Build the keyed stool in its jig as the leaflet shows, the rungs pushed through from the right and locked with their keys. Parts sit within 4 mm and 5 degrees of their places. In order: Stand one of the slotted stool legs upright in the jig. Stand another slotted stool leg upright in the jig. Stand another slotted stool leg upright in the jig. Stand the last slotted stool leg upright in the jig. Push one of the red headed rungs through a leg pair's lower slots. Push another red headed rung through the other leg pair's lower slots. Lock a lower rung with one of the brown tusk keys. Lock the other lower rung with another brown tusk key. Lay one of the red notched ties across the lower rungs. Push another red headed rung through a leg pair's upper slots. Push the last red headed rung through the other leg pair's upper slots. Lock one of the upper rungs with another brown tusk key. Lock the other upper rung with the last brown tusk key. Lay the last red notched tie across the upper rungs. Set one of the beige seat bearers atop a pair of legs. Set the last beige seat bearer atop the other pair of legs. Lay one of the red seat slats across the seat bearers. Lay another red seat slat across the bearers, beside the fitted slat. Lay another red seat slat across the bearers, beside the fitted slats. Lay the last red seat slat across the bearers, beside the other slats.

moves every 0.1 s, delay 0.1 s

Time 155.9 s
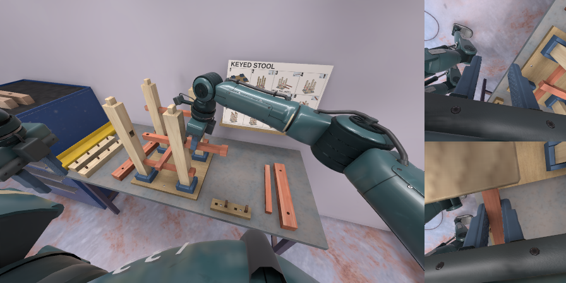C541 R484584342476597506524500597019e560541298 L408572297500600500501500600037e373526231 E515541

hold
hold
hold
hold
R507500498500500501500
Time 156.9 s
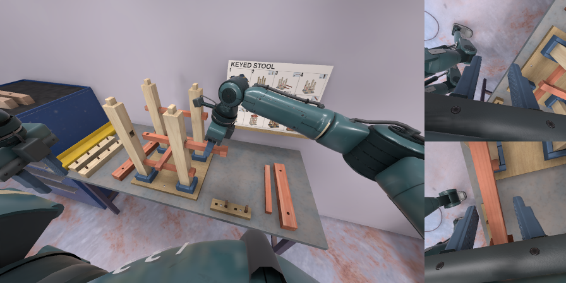C541 R501585338467594508524500597048e583545294 L408572297500600500500500600037e373526231 E515541

R546501487501500506500
R538500490501500505500
R524500494500500504500
R511500497
hold
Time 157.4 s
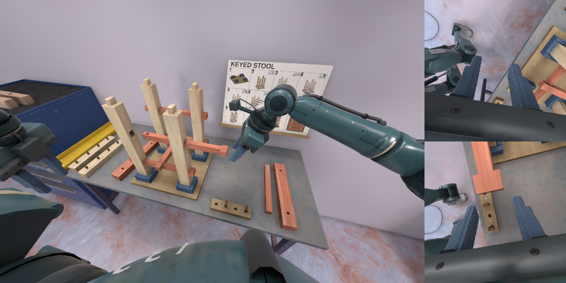C541 R518585334459591509524500597048e600549285 L408572297500600500500500600037e373526231 E515541

hold
R500500500500500499466
hold
hold
hold
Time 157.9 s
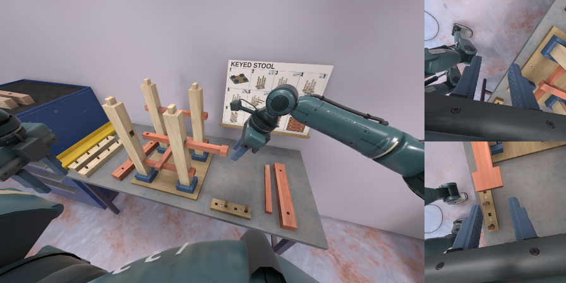C541 R518585333460591509524500597027e600549285 L408572297500600500500500600037e373526231 E515541

hold
hold
hold
hold
R493500502
R486500504
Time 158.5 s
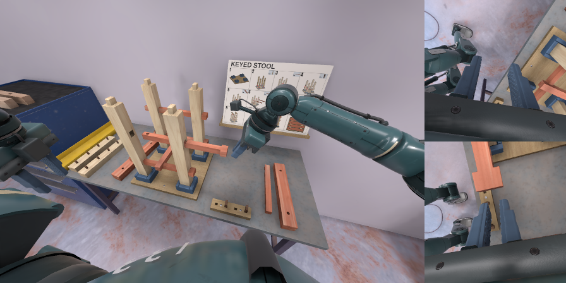C541 R517585334460591509524500597014e599549286 L408572297500600500500500600037e373526231 E515541

R478500506
R475500507
R472500507
R472500507
R474500507e479497509
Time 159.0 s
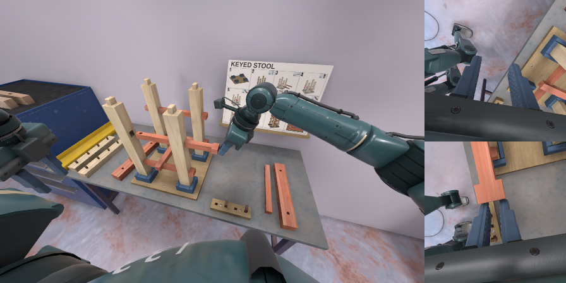C541 R504585337460591509523501597014e588548292 L408572297500600500500500600037e373526231 E515541

R476500507e480495508
R474500507
R470500508
R468500509
R470500508
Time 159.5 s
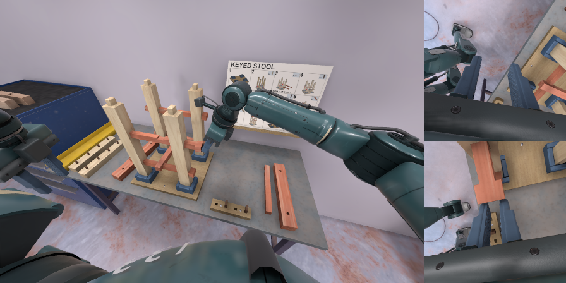C541 R490585341460591509523501597014e574547296 L408572297500600500501500600037e373526231 E515541

R478500506
R486499504
R493500502
hold
hold
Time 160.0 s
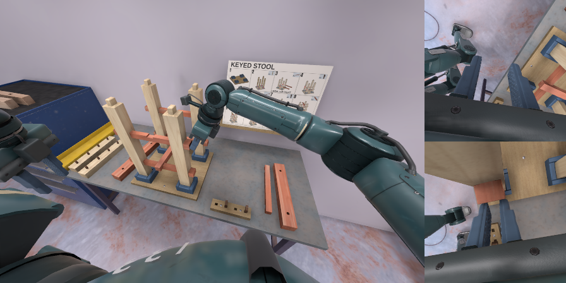C541 R483585342460591509524500597014e567547297 L408572297500600500500500600037e373526231 E515541

hold
R508500498
R514500496
R512500497
hold
R500500500
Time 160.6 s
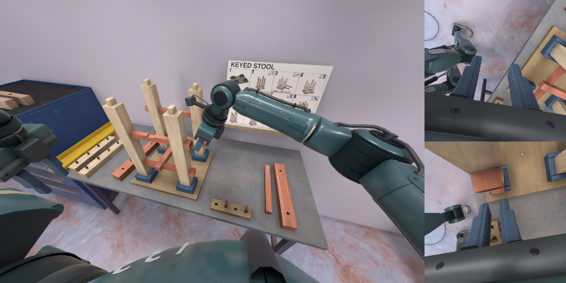C541 R486585341460591509524500597014e571547297 L408572297500600500500500600037e373526231 E515541

hold
R503498500 L502501501500500499507
R513492497 L512508507500502495500
R525485492e525492495 L524517514501504491500
R537482485e538492490 L537524517501506488500
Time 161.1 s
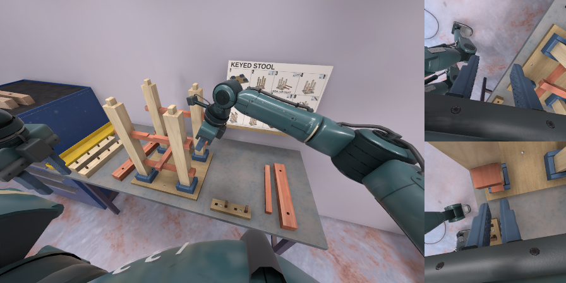C541 R490583340460591509524500597014e577546296 L411574299505600500502500600044e372527235 E515541

R543483476e545495485 L546527516501507486500
R546488469e548499480 L552528513502506485500
R546493464499499499500e548500476 L553528511502505486500
R545497461 L553526508502505488500
R544498461498499498500 L553526507501505490500
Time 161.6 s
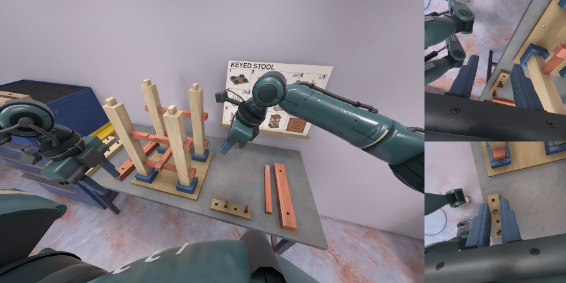C541 R513576327461591510523500597014e601545285 L435588307528596501512495599044e370533252 E515541

R545498461 L554525506501504491500
R545498461 L554525505501504491500
R545499461498500498500 L553525503501503492500
R546498461498501496500 L553525503500503494500
R546499462497501495500e530492455 L552525504500502496500
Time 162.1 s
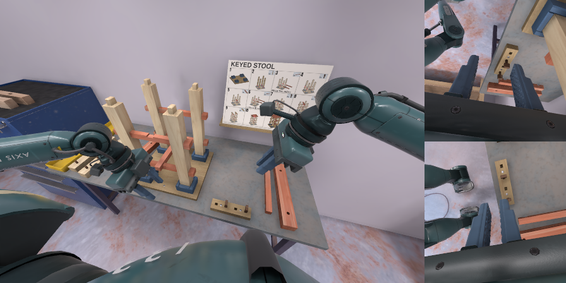C541 R536575307463593508523501597014e622545265 L463602310542591500519492598044e375544277 E515541

R547499462497502494500 L552525505500502497500
R548498462496503494500 L553525505499502497500
R547498463496503494500 L551526505e539531542
R548498463496504493500 L551526507499501500500
R549497462497504493500 L550526509498501501500
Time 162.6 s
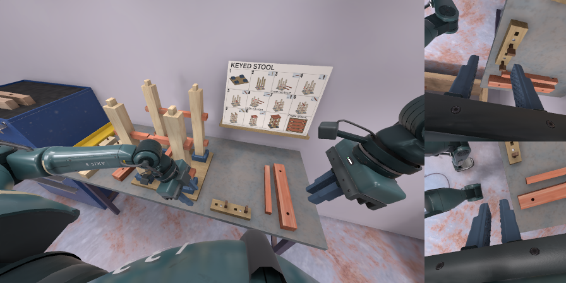C541 R561574288474596505528502596014e634542238 L490615313545589496522493597044e394561301 E515541

R548497463497504493500 L548527512497501502500
R548498462497504492500 L545528514497500502500
R549498462496505492500 L535524516497501501500
R548498462497505493500 L523519515
R548498462497505493500 L512511511499500500500
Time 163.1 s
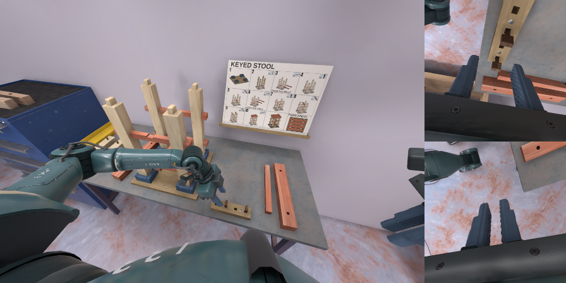C541 R586573269487599503537503593014e634538204 L512628320543590490524499597044e416572311 E515541

R547499461497505492500e480495441
R546500462498505492500e475497445 L500500501
R545500462498505493500e472497448
R538501466498504495500e473496457
R528501474499502497500e476491468
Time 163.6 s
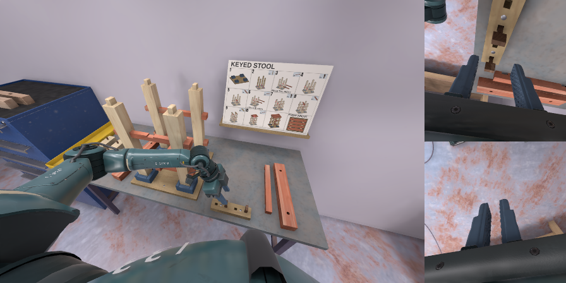C541 R610573250499600500545501589014e622535176 L514630322543590490524499597044e417572312 E515541

R515501485e485492483
Re494495493
R501500500
hold
hold
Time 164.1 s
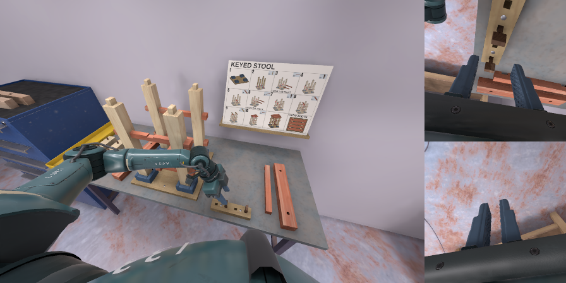C541 R616573244501600500546500589014e618533171 L514630322543590490524499597044e417572312 E515541

hold
hold
L499500501
hold
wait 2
L501512500
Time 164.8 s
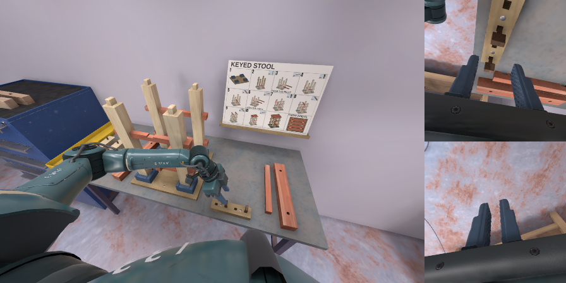C541 R616573244501600499546500589014e618533171 L513630322543590490524499597044e417572312 E515541

L502524500500501499500e504507498
L501530499
L501528500
L500523500
L500516500
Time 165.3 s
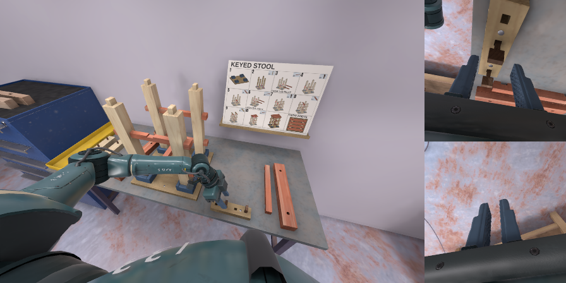C541 R616573245501600500546500589014e618533171 L514642322544589489525499597044e419577310 E515541

L500508500
hold
hold
L500500500501500500460
L500500500501500500460
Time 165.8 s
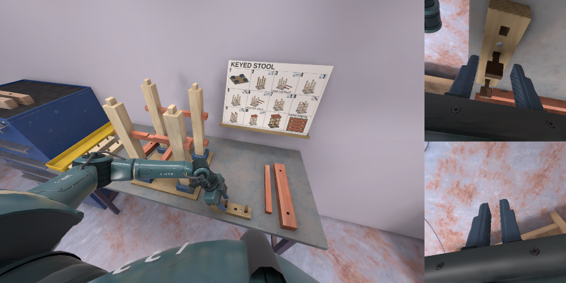C541 R616573245501600500546500589014e618533171 L514645322544589490524499597044e419578310 E515541

L500500500500500500460
L500500500500500500466
hold
L500500500500500500500
hold
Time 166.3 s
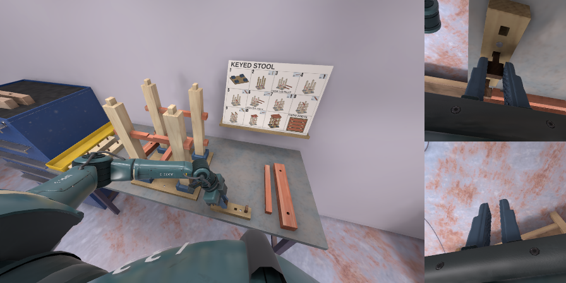C541 R616573245501600500546500589014e618533171 L514645322544589490524499597021e419578310 E515541

hold
L500488500
L499477499
L492473494500499501500
L483478487501499501500
L470481481501498502500
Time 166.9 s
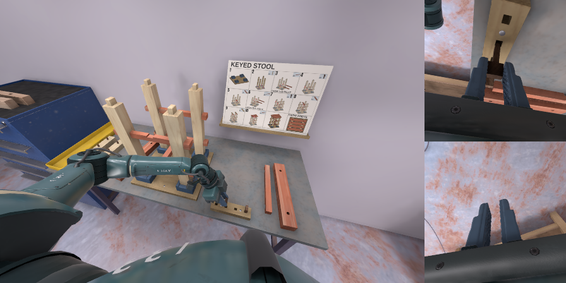C541 R616573245501600499546500589014e618533171 L512637320543590491524499597021e414574309 E515541

L458483477501497503500
L451484478502497503500e456479480
L449484481502498503500e455475476
L448484486501498502500e455471471
L448484490501498502500
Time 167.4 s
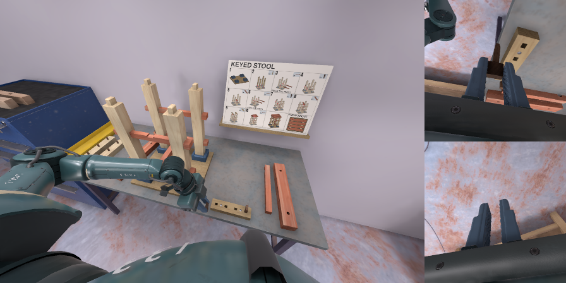C541 R616573244501600499546500589014e618533171 L489628310539592496519496598021e392563298 E515541

L446483493501498502500
L447482496501498503500
L447481500501498502500
L447480503501498502500
L447479506
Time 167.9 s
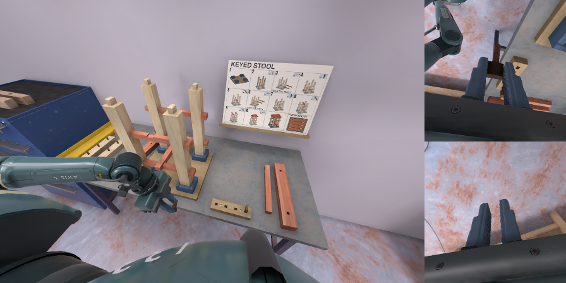C541 R616573245501600500546500589014e618533171 L462618307536593500515494599021e375544275 E515541

L448479509
L449478512500499501500
L451477514
L452476517
L453474520500501500500e498494478
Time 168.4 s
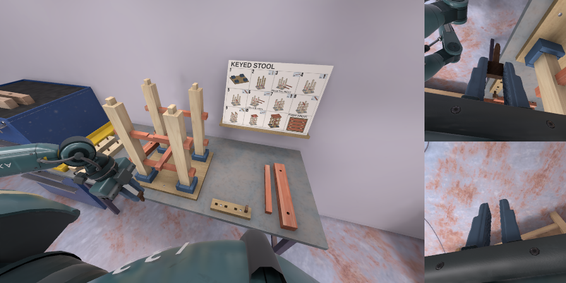C541 R616573245501600500546500589014e618533171 L435607312535594501514494599021e370531255 E515541

L456474522
L458473524500501499500
L460472527499501499500
L463470530499502499500
L468469533498502499500
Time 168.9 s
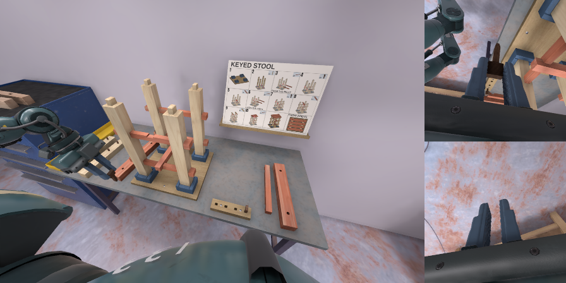C541 R616573245501600500546500589014e618533171 L413592323537593499515494599021e370532254 E515541

L471469535498502499500
L475468537498502499500
L480467540499502498500
L487467542499503498500
L493468543498503498500
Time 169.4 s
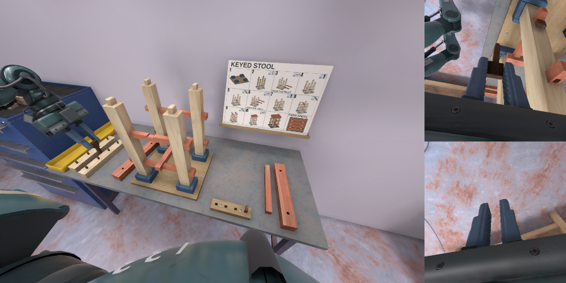C541 R616573245501600500546500589014e618533171 L399575342541591495520496598021e374540274 E515541

L503472541498503499500
Re500501500 L511478537498502499500e529496549
Re500501499 L516487530498502499500e524489535
L520498521e516492520
L519507511
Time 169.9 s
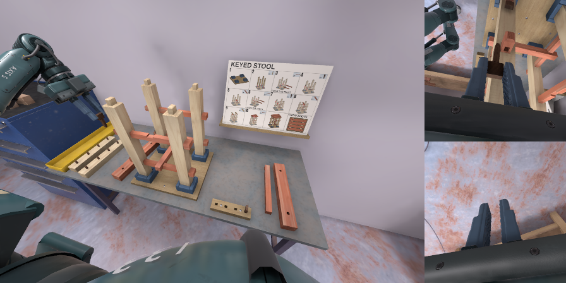C541 R616573244501600500546500589014e618533171 L402563360544589489525499597021e386539296 E515541

L511506504
L503502501
hold
hold
L503503499500501499500
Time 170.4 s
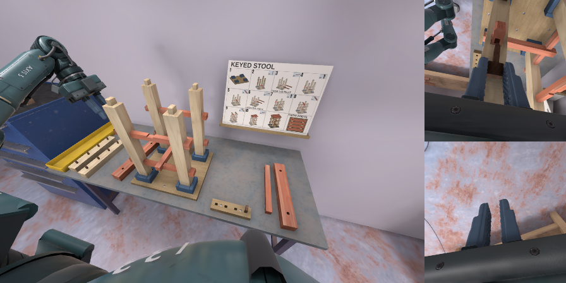C541 R616573245501600500546500589014e618533171 L406565362544589490524499597021e387539296 E515541

L505505499500501498500
L504508499
L501509500
L500511500
L500513500
